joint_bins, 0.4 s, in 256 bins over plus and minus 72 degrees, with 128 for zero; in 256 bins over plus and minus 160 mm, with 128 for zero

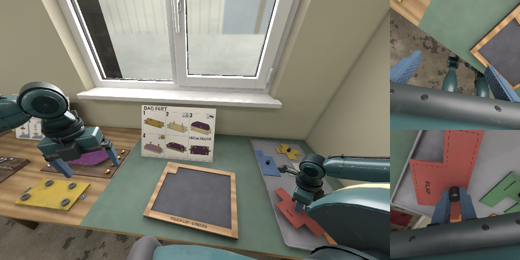R joints 53 100 -92 117 75 -65 -3, 209 -486 48, -19 -9 -98, 43 -90 0, 17. L joints 95 45 -85 107 96 -97 62, 437 181 274, 0 0 -100, 0 -100 0, 110. Torso joints 392. Base. Head -18 36. Camera 113 -27 586, 77 -25 -59, -31 -95 0

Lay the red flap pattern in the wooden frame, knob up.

139 121 136 138 133 108 148 0 128 128 128 128 128 128 128 255 127 128 128 128 128 128
